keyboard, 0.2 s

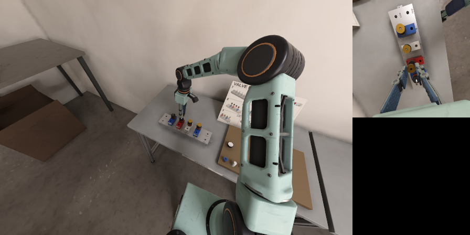R 41 568 511, 0 100 0, -49 0 -87, 26. Base. Head 24 50. Camera 694, 0 77 64, 100 0 0

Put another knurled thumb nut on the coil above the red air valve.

> a5 f7 w1 x9
